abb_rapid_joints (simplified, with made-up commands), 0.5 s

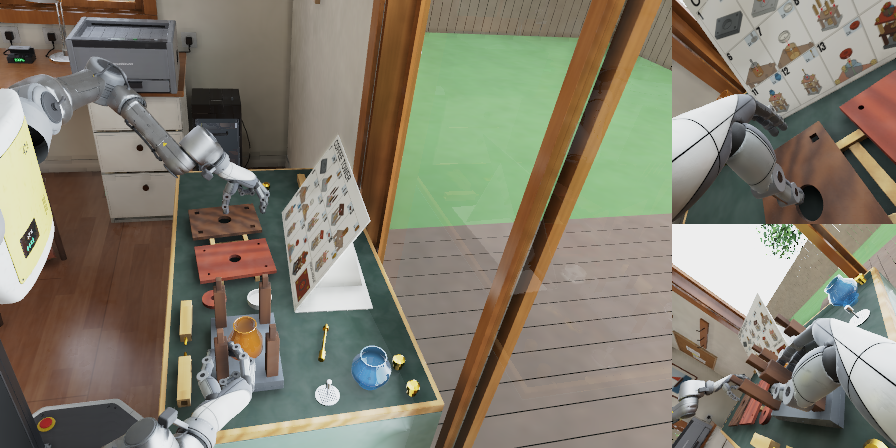R joints -12 24 4 123 103 -56 23, 440 -168 106, -13 99 0, 99 13 0, 20, tips 16 34 133, 26 69 135, 7 69 135, -11 47 60. L joints 18 82 -50 129 24 -56 78, 518 396 56, 0 0 -100, -99 -11 0, 85, tips 10 0 134, 26 -102 136, 7 -102 135, -11 -44 71. Torso joints 723. Base. Camera 452 -827 866, 22 79 -57, 97 -21 9
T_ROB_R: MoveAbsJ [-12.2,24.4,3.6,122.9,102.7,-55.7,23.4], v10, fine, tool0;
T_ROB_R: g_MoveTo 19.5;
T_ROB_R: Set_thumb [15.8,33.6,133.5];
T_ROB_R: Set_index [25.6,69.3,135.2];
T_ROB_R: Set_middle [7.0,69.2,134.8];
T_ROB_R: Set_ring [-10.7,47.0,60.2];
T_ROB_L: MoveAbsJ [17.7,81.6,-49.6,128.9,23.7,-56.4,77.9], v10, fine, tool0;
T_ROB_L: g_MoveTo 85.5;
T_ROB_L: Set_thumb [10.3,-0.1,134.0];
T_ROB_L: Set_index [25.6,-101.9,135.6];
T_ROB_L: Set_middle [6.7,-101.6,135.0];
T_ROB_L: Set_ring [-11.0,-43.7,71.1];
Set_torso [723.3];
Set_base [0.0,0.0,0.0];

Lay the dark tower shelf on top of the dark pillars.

T_ROB_R: MoveAbsJ [-12.1,24.8,4.1,122.5,103.4,-56.1,23.2], v10, fine, tool0;
T_ROB_R: g_MoveTo 27.2;
T_ROB_R: Set_thumb [14.6,29.0,133.4];
T_ROB_R: Set_index [25.5,74.8,135.3];
T_ROB_R: Set_middle [7.1,74.8,135.0];
T_ROB_R: Set_ring [-10.7,46.3,60.5];
T_ROB_L: MoveAbsJ [15.7,78.0,-50.5,125.6,19.7,-55.1,77.8], v80, fine, tool0;
T_ROB_L: g_MoveTo 70.0;
T_ROB_L: Set_thumb [11.9,-7.8,134.0];
T_ROB_L: Set_index [25.6,-94.0,135.6];
T_ROB_L: Set_middle [6.7,-91.9,135.0];
T_ROB_L: Set_ring [-11.1,-44.0,70.6];
